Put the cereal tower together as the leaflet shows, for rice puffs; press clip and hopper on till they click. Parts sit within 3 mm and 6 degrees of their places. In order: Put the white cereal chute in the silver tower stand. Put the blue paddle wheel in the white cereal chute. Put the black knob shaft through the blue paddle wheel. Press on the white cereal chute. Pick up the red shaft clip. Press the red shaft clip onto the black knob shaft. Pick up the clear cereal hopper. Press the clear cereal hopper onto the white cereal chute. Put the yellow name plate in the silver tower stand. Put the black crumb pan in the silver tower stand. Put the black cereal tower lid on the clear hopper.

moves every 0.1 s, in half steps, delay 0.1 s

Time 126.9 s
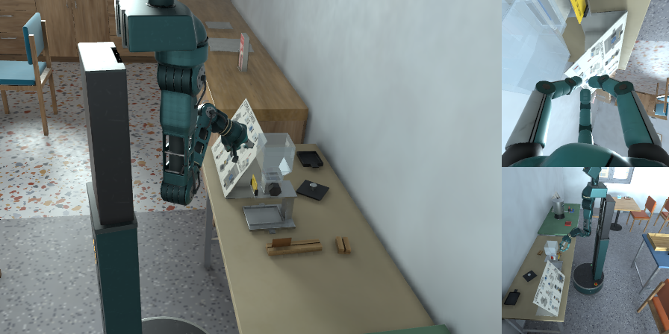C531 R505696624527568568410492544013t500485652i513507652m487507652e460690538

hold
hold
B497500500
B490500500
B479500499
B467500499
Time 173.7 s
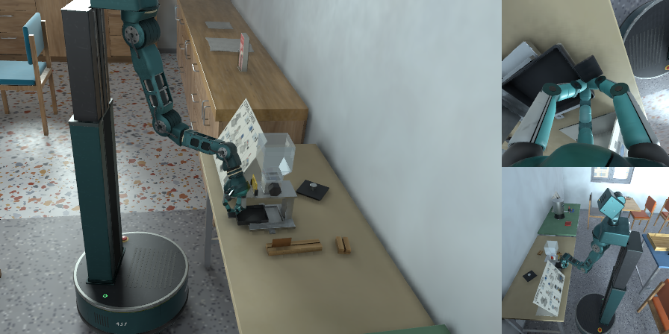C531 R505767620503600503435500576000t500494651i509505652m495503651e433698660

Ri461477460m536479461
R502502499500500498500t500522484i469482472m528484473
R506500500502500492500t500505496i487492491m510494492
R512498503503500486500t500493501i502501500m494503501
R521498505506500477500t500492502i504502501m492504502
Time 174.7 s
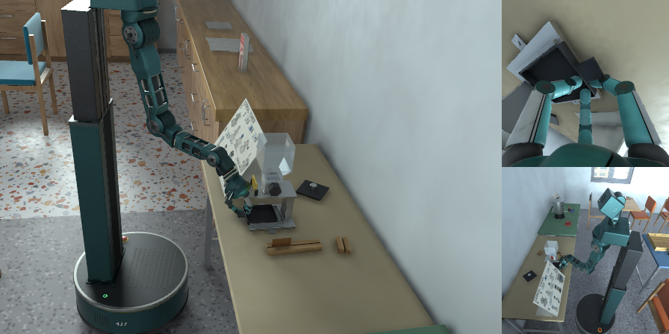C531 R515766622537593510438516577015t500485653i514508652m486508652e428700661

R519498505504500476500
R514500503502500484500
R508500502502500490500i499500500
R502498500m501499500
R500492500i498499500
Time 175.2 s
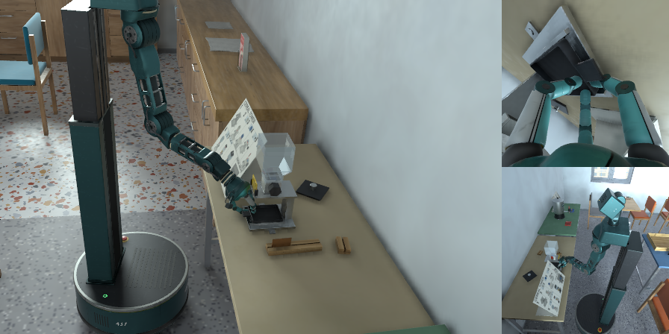C531 R519766623551585512441524577017t500484653i515509653m485509653e425701662

R494482499m502499500
R484466496i497498499
R477456494
R477462494
R483474496
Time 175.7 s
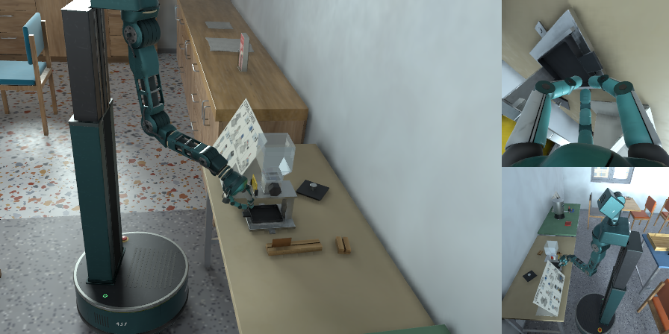C531 R516758622552585513442524577014t500484653i513507652m487508653e422701664

R492488500
R498496500i501500500
hold
hold
hold
hold
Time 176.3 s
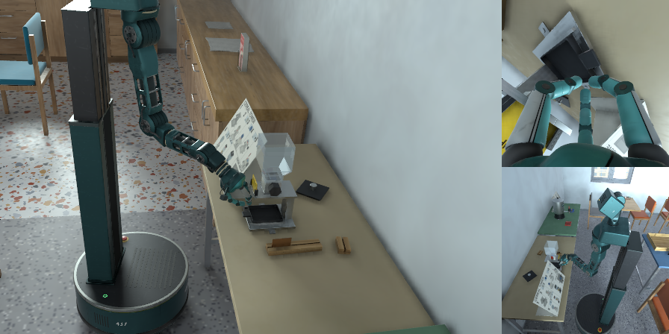C531 R514756622552585513441524577014t500484652i513508652m487508653e420702665

R500500498
hold
hold
hold
R494496490t500495500i505503500m495503499
R489490477500502502500t500489500i510506500m490505499
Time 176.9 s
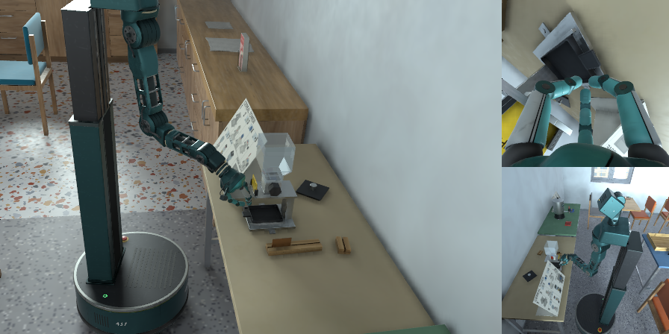C531 R514756621552585513441524577015t500484653i513508652m487508653e420702665

R480480456499506506500t500485500i514508500m486508500
R471470435499508510500t500487500i512507500m488507500
R465462417499510512500
R468456407499512514500
R477452401498512516500
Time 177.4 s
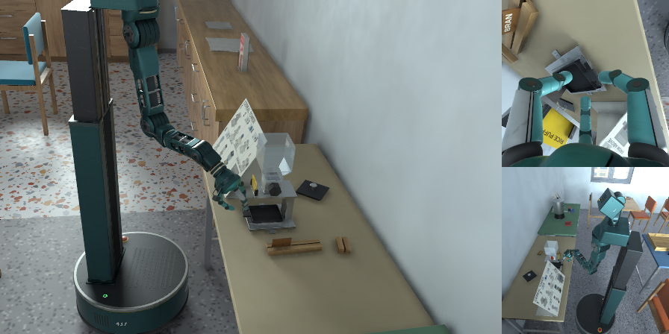C531 R508750608547588510444521580049t500467653i528516652m472516652e422701661

R490448401499514518500
R509446405499514520500
R531442411497516520500
R555444423498514518500
R572446434498514518500
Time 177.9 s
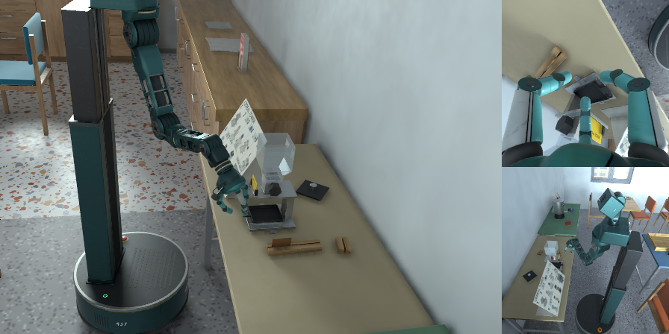C531 R509735581532595503453513587051t500466653i529517652m471517652e435694644

R586448445498514516500
R594452456498514516500
R587460464497510514500
R577464472498508510500
R556476481499506506500
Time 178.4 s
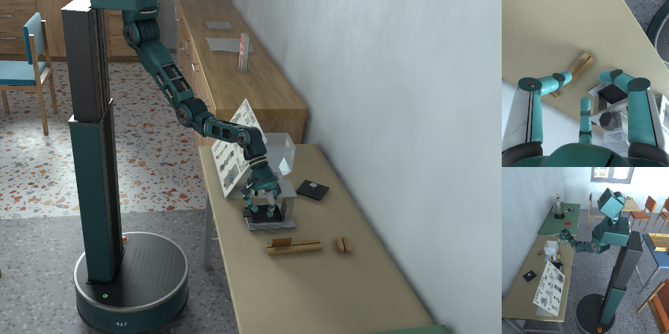C531 R530724568519598500461508592051t500466653i529517652m471517652e460671628

R537484491499504504500
R517494496
hold
hold
hold
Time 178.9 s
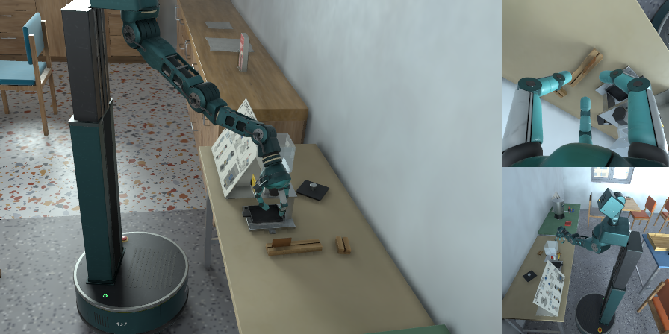C531 R537721566516599499463507593051t500466653i529517652m471517652e470654624

B506500504
B518500512
B534501523
R509504505499500502500 B547501533
R515506506 B556502539
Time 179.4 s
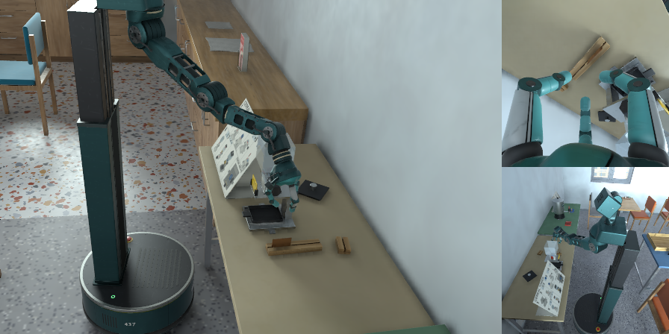C531 R550720573517598500459507591051t500466653i529517652m471517652e478654627

B561502542
B561502542
B556502538
B547502532
B534501523
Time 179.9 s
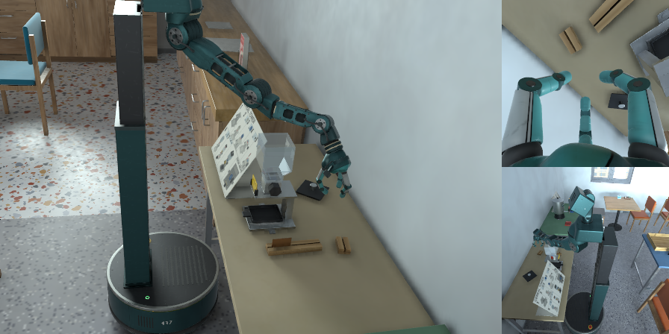C531 R594721601516599502446507584051t500466653i529517652m471517652e514654643

R495498497 B519500512
R492496494
hold
hold
hold
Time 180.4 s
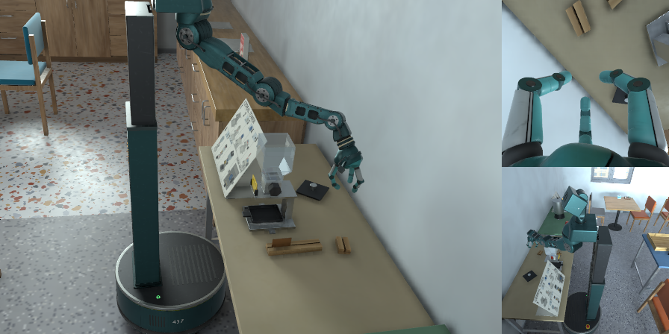C531 R602720607516599502444507582051t500466653i529517652m471517652e525654649

R504504505
hold
hold
hold
hold
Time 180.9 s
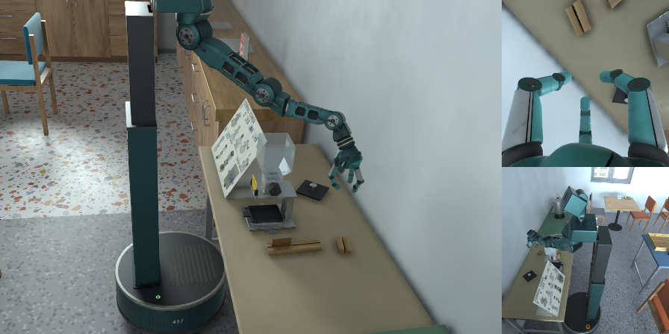C531 R603721608516599502444507582051t500466653i529517652m471517652e524655649

hold
R499506511500498500500
R497512523499496502500
R489524544498492504500
R485530560498488504500
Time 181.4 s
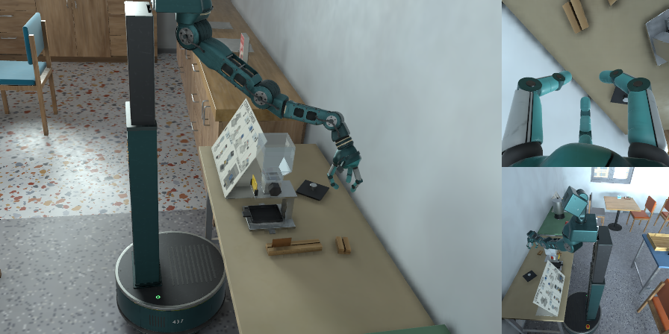C531 R602722610516599502443507582051t500466653i529517652m471517652e523658650

R481542578499484506500
R479546586499482506500
R478550592497480505500
R478550592497480505500
R478548592498480508500
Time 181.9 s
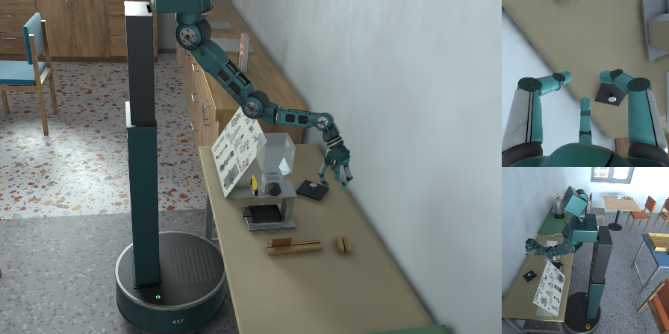C531 R597732629511599502431506572051t500466653i529517652m471517652e516673662

R479548590498480508500
R481548591499482506500
R479550590497482505500
R479548590497480505500
R479548590499480506500
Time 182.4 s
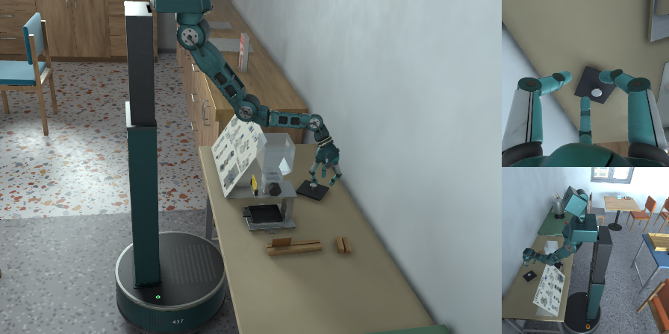C531 R591745653505600501420503559051t500466653i529517652m471517652e509683673

R482542583499484506500
R484538571500486504500
R488526550499490502500
R491516531499494502500
R497508514
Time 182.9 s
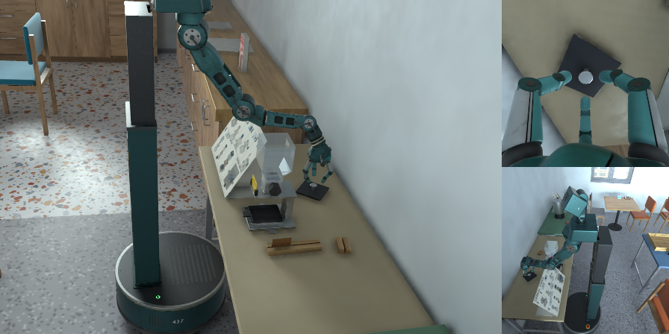C531 R587755672500600500412500547051t500466653i529517652m471517652e506686681

R498504504502498501500
R500500500
hold
Rt500503500i498499500m502499500
R501506498t500505500i496498500m504498500
R502514496t500505500
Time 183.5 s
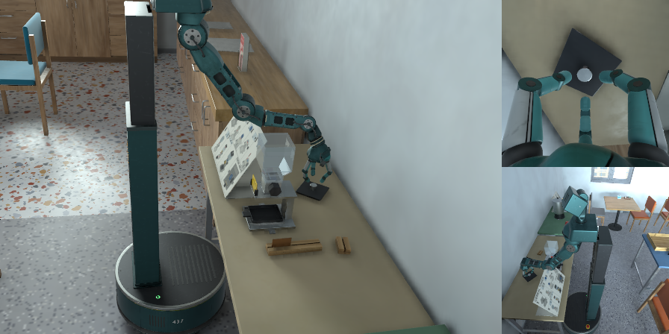C531 R586756674500600500411500546050t500467653i529517652m471517652e506686682

R502524496500502500500t500505500i496498500m504498500
R503532495t500505500i496498500m504498500
R502536496t500505500i496498500
R501536498t500505500i496498500m504498500
R499528502t500505500i496498500m504498500
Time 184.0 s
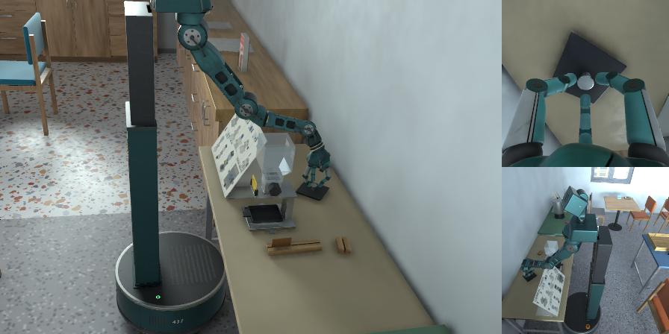C531 R586763673500600500412499547036t500476653i523513652m477513652e509684682

R501518503t500505500i496498500
Rt500505500i496498500m504498500
R500502500t500505500i496498500m504498500
Rt500505500i496498500m504498500
Rt500501500i496498500m504498500
